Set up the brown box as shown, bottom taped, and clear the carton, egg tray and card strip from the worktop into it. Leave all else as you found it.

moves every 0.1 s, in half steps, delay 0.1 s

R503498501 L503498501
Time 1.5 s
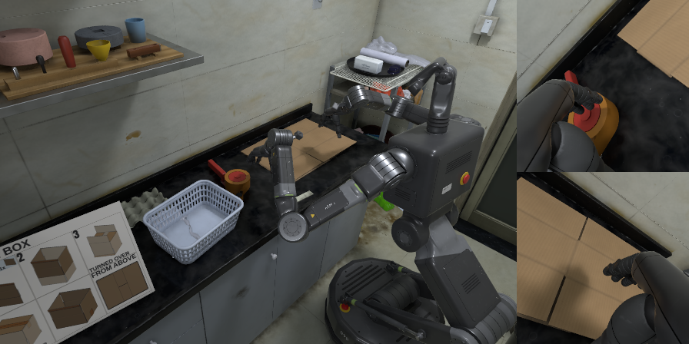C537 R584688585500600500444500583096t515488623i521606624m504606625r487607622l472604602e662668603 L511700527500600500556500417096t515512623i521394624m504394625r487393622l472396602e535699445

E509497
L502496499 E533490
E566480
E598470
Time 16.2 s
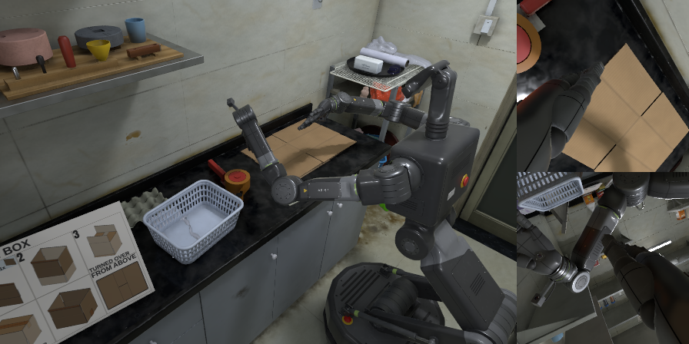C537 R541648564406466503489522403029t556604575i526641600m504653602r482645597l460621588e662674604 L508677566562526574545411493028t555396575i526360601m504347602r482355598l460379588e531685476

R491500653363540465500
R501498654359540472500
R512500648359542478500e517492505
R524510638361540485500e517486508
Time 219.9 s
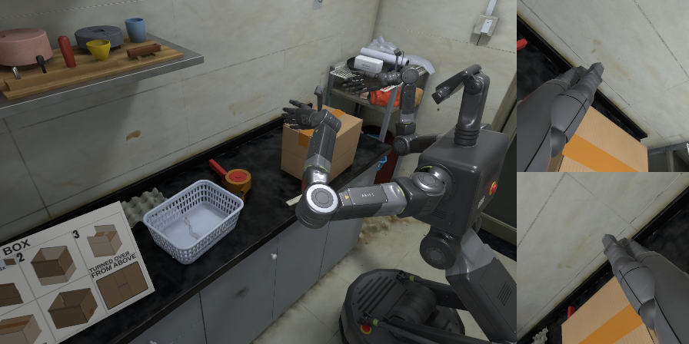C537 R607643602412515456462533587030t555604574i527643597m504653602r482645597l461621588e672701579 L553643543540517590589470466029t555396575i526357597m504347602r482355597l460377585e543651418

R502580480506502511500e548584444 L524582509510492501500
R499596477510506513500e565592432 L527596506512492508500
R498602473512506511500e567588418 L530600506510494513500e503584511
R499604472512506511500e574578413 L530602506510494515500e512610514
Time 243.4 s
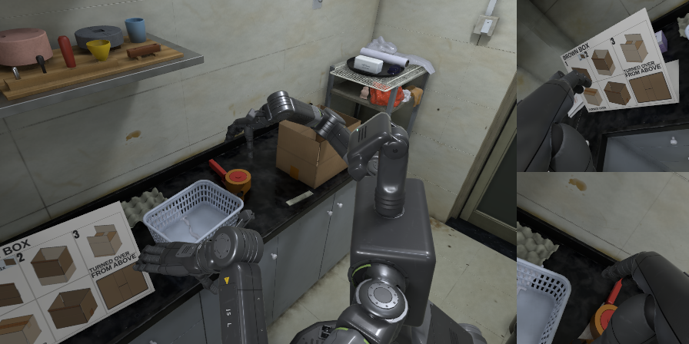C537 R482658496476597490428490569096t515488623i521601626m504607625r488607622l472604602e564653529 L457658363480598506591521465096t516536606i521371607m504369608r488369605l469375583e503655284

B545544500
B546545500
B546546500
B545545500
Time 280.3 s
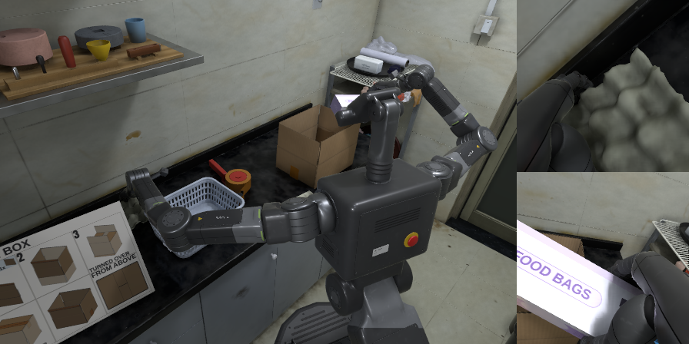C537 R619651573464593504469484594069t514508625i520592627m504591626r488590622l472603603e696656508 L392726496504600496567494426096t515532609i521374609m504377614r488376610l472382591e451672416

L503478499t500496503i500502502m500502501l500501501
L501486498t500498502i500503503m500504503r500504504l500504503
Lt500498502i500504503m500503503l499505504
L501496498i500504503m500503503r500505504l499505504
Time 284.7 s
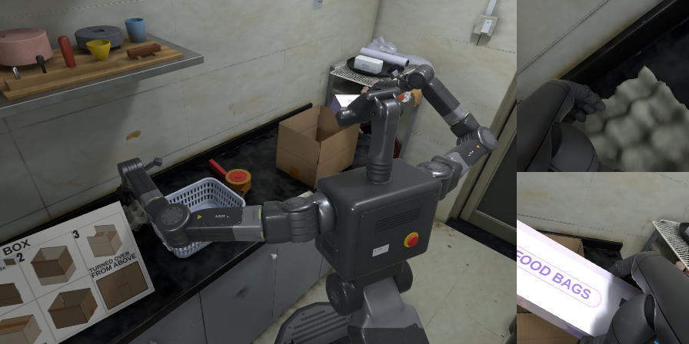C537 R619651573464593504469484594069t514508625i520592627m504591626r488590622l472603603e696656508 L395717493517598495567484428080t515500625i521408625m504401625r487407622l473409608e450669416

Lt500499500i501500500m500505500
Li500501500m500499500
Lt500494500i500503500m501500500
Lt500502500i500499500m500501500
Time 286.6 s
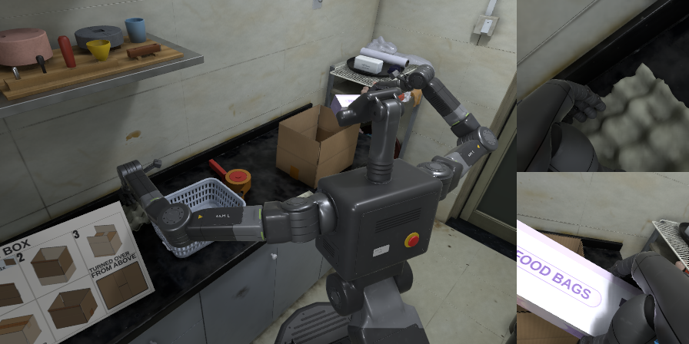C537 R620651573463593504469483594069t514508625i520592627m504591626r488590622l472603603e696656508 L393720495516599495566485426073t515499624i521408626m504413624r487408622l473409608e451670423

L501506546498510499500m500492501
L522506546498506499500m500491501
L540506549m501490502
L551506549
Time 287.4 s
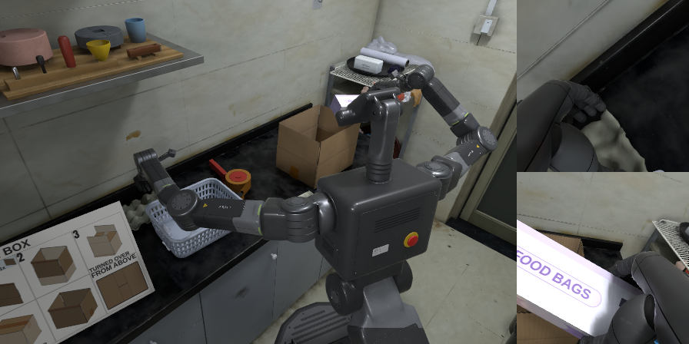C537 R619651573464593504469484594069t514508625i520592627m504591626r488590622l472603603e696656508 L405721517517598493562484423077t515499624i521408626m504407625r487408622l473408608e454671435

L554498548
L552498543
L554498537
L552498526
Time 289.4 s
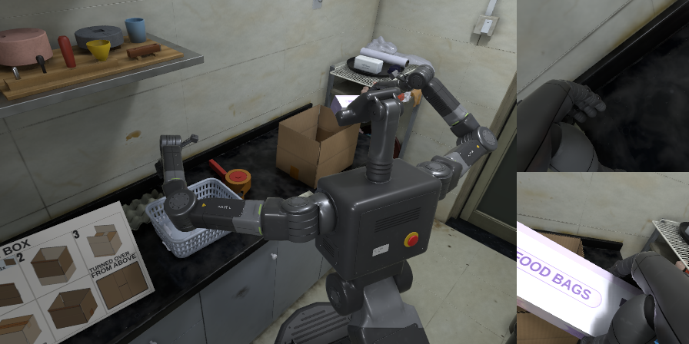C537 R619652573463593504469484594069t514508625i520592627m504591626r488590622l472603603e696656508 L419711517517598494565484425076t515499624i521408626m504407625r487408622l473408608e452669427

L427504420500494500500
L429506421500492500500e493490454
L436508429500492500500e494490461
Rt501527497 L445516439500494500500
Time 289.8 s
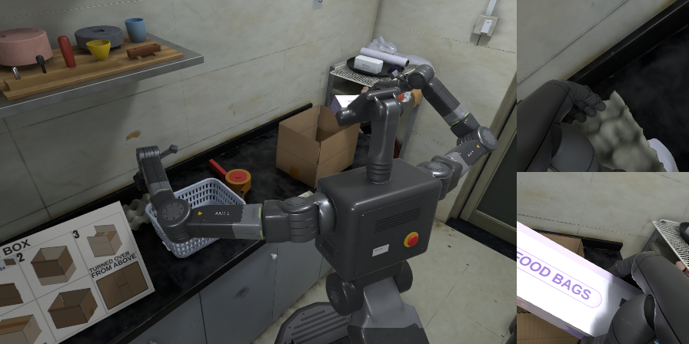C537 R619651573463593504469484594069t514508625i520592627m504591626r488590622l472603603e696656508 L405712502517598495568484428076t515499624i521408626m504407625r487408622l473408608e450668419

L464530457500496500500
L478538476
L491538490
L499532497
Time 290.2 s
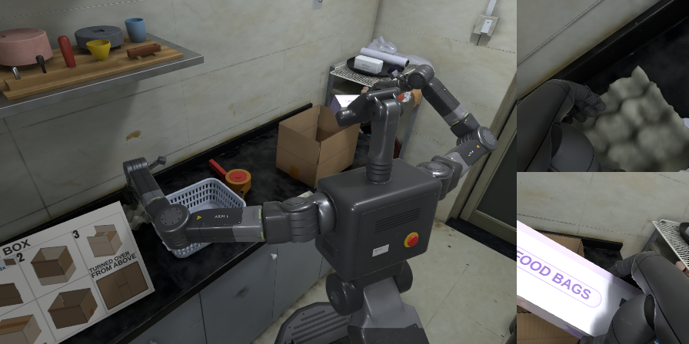C537 R619652573464593504469484594069t514508625i520592627m504591626r488590622l472603603e696656508 L398719494517598495570484430076t515499624i521408626m504407625r487408622l473408608e450668414

L503520497
L504518495m500498502
hold
hold
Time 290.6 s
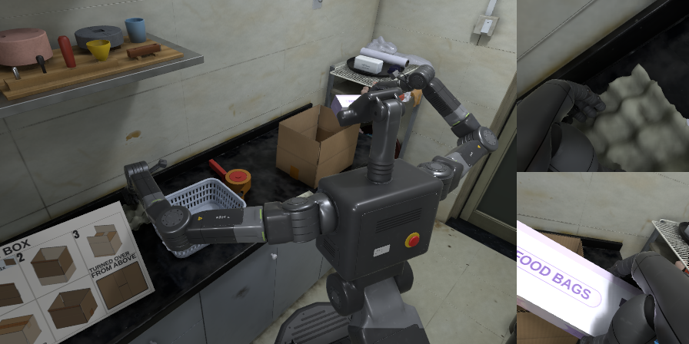C537 R620652573463593504469484594069t514508625i520592627m504591626r488590622l472603603e696656508 L398720495515599497570487430075t515499624i521407626m504409624r487408622l473408608e450670414

hold
Lm500497503
hold
Lm499496503
Lm499495503
L502510494
L495492491493500497500
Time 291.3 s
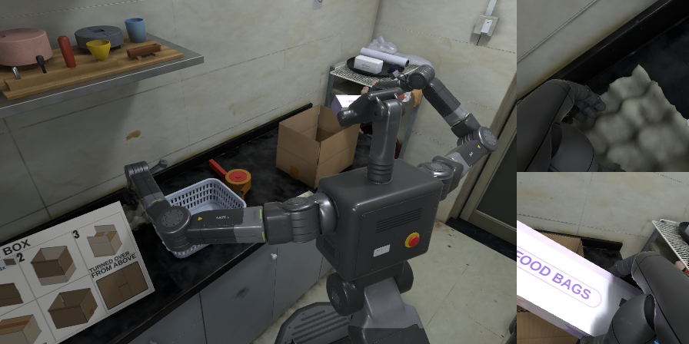C537 R620652573463593504469484594069t514508625i520592627m504591626r488590622l472603603e696656508 L398720495515599497570488430075t515499624i521407626m504409625r487408622l473408608e450669414

L486478488490500504500m500495501
L472472480486500514500
L463476474483500521500m500502499
L456486469480500527500m500503498
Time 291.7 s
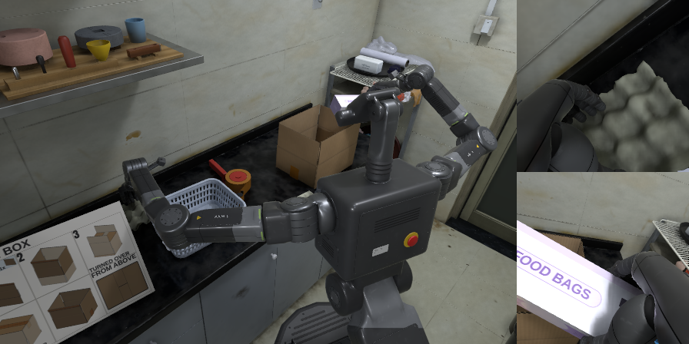C537 R619652573464593504469484594069t514508625i520592627m504591626r488590622l472603603e696656508 L393716491508599489571487431078t515499624i521407626m504404627r487408622l473408608e450667415

L452494465480500528500m500503499
L448498464482502529500m500501499
L448504464483502525500
L452512463486500518500
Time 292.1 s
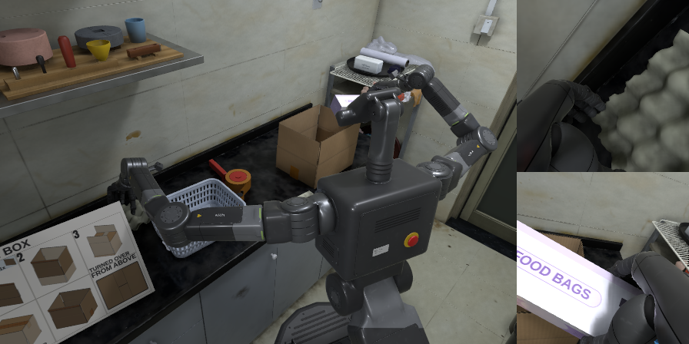C537 R619651573463593504469484594069t514508625i520592627m504591626r488590622l472603603e696656508 L383716484490597477573491432076t515499624i521407626m504407626r487408622l473408608e450667415

L458520465490500513500
L469528470
L479532478
L491532490e501504503
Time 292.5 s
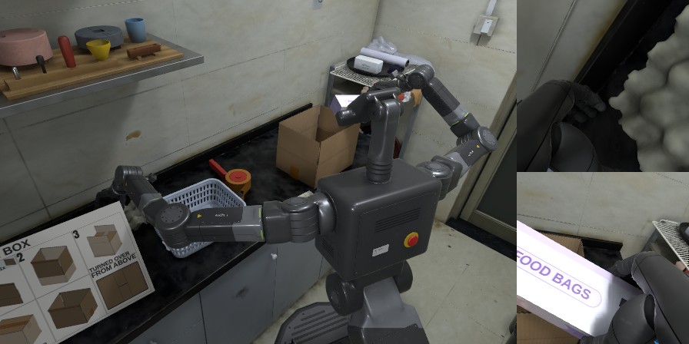C537 R619651573464593504469484594069t514508625i520592627m504591626r488590622l472603603e696656508 L372721476481593469573493432076t515499624i521407626m504407625r487408622l473408608e450669415

L502526501
L511514509
L520508519
L527500528
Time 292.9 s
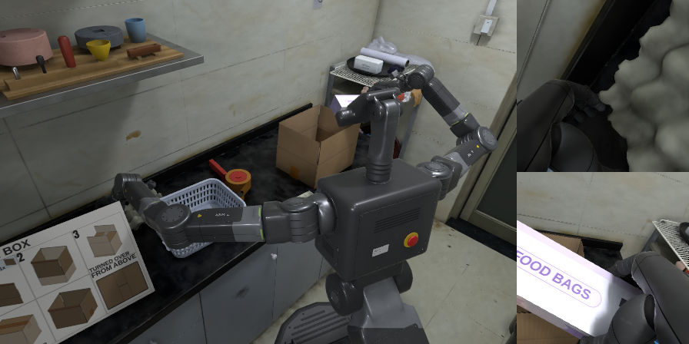C537 R619652573464593504469484594069t514508625i520592627m504591626r488590622l472603603e696656508 L373726477481593469573493432076t515499624i521407626m504407625r487408622l473408608e450670416

L535498536500502500500
L537498541
L541498543500502500500
L540498545
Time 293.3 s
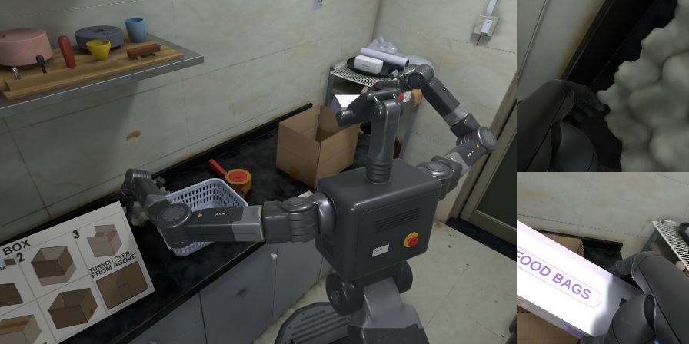C537 R619652573464593504469484594069t514508625i520592627m504591626r488590622l472603603e696656508 L380726485480593470573493432076t515499624i521407626m504407625r487408622l473408608e451671419

L539498542500502500500
L540498545500504500500i501501499
L541498543
L543498543500502500500
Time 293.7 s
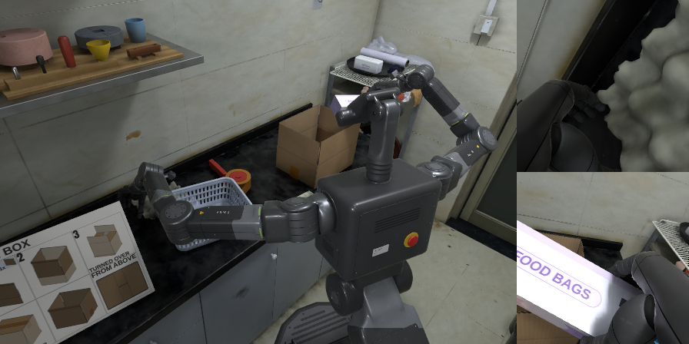C537 R619652573464593504469484594069t514508625i520592627m504591626r488590622l472603603e696656508 L387726494479593470572494431076t515499624i521408625m504407625r487408622l473408608e451672422

L542496541
L542496541
L542498539i500499501e506498526
L544498540
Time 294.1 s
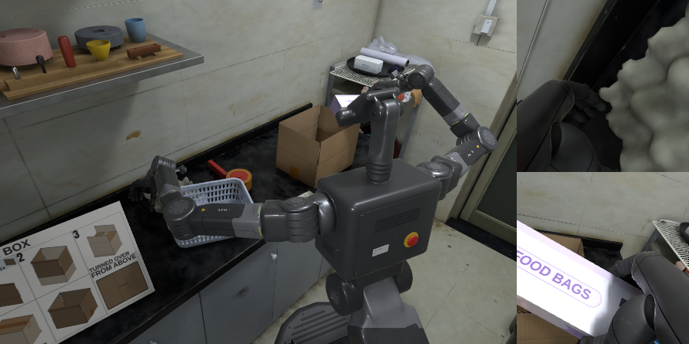C537 R619652573464593504469484594069t514508625i520592627m504591626r488590622l472603603e696656508 L397726505479593470571494430076t515499624i522408625m504407625r487408622l473408608e453673429

L543496537
L544498540
L534492529
L512480507
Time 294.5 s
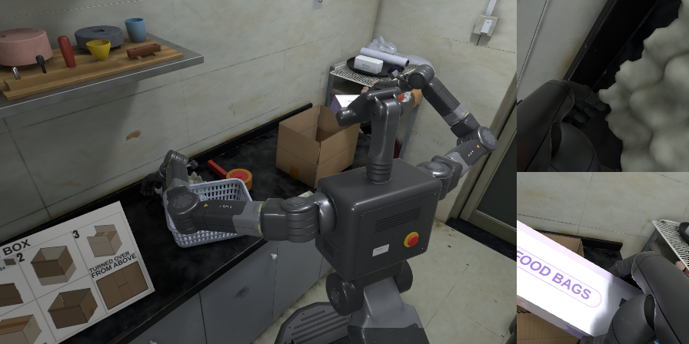C537 R619652573464593504469484594069t514508625i520592627m504591626r488590622l472603603e696656508 L405726512479593470571494430076t515499624i522407626m504407625r487408622l473408608e454673433

L493464491
L488450487
L496438490
L502430496
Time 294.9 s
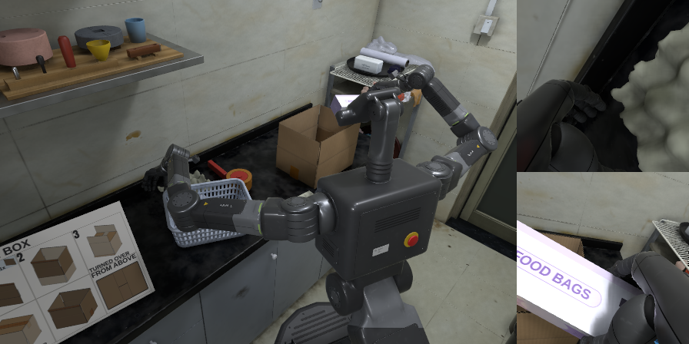C537 R619652573463593504469484594069t514508625i520592627m504591626r488590622l472603603e696656508 L406720512479593470571494430076t515499624i522407626m504407625r487408622l473408608e454671433

L503434499
L503464499
L501488498
hold
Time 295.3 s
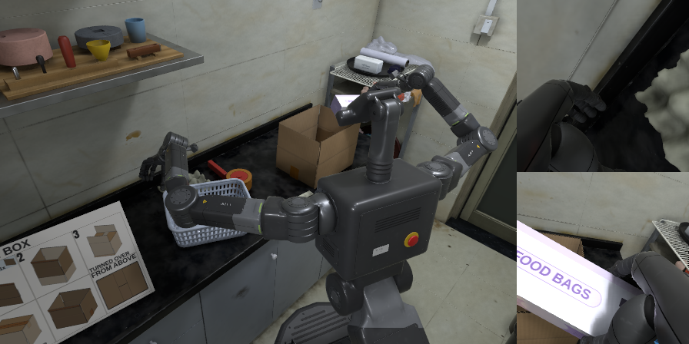C537 R619652573463593504469484594069t514508625i520592627m504591626r488590622l472603603e696656508 L406708512479593470571493430076t515499624i522407626m504407625r487408622l473408608e453667433

L501498498
hold
R488498502 L501482498
R461496512500498500500 L499442502e500472504
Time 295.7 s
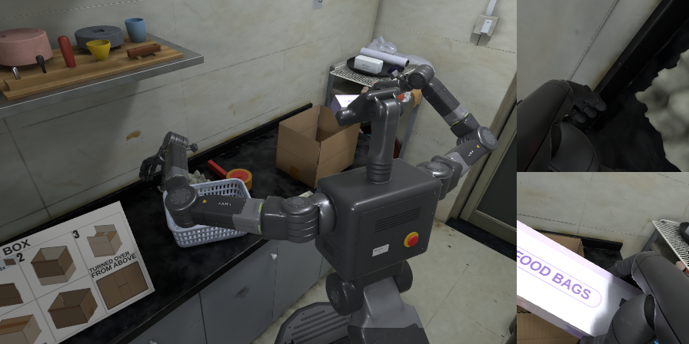C537 R619652573463593504469484594069t514508625i520592627m504591626r488590622l472603603e695656509 L406708512479593470571493430076t515499624i522407626m504407625r487408622l473408608e453667433

R435496521499496497500 L507414503503502499500
R427496526498490495500 L522418500503506497500
R427496526496484494500 L541436495504510495500
R427496524493476491500 L561452493506514492500
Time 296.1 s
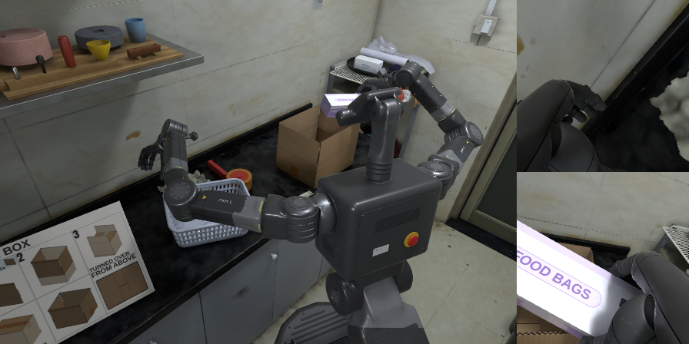C537 R606651578466594501464486592069t514508625i520592627m504591626r488590622l472603603e682655520 L409692513480594473569494428076t515499624i522407626m504407625r487408622l473408608e452660432

R427496524492472488500 L575464490508518490500
R427496526493468486500 L585472487509518489500
R429496525491468485500 L587476488509518489500
R432500524490470487500 L589478489509520489500
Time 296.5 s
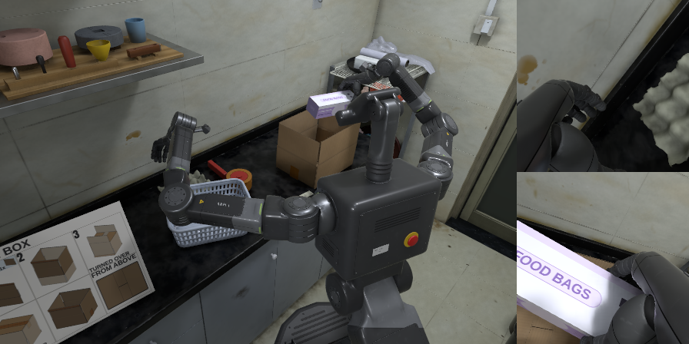C537 R590651583476596488444496582069t514508625i520592627m504591626r488590622l472603603e662651531 L426685511483597481558495419076t515499624i522407626m504407625r487408622l473408608e451660425

R439508523492474488500 L593480490509520489500
R455522516494480489500 L597482490507520488500e497496481
R468536510496486490500 L603486492508520486500e498494484
R479548509497492492500 L608488495508522486500
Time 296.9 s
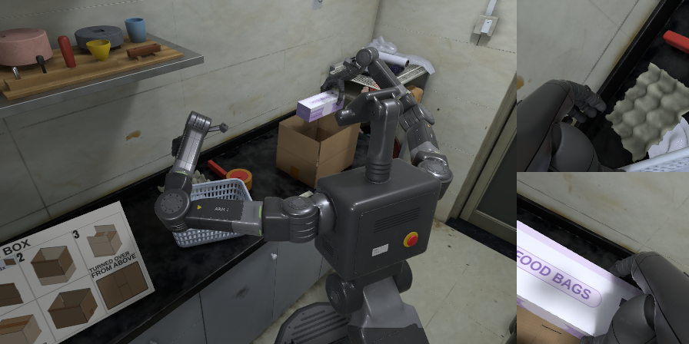C537 R579654587487597479431507572069t514508625i520592627m504591626r488590622l472603603e649648534 L443682510487598488547496412076t515499624i522407626m504407625r487408622l473408608e450660421

R486556507497496492500 L610490495507522488500
R490560509497496492500 L610492495507522488500
R491558507497496492500 L608492495506522490500
R490560504497498492500e488516504 L606494494506520490500
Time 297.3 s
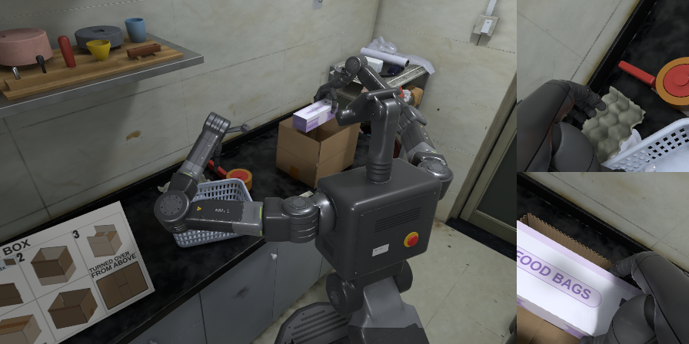C537 R575667589496597475427514567069t514508625i520592627m504591626r488590622l472603603e643652535 L469680509495600497530498404076t515499624i522407626m504407625r487408622l473408608e450660420

R492562503499498491500 L604496495506520492500
R495562502501500492500 L600500498504520495500
R496562500502500494500 L594502497503518497500e508500538
R496564498502500496500 L592504497501516498500e509498542
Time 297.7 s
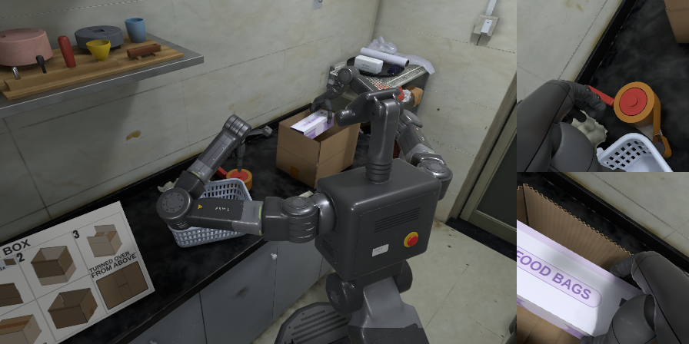C537 R573681590502597474428519567069t514508625i520592627m504591626r488590622l472603603e642657535 L491680509499600501515501401076t515499624i522407626m504407625r487408622l473408608e451661427

R496564498502500494500 L592504497503516499500
R496566498500500494500 L592506497503518499500
R496566498500500494500 L592506497503518499500
R496566498502502494500 L590506496502516501500
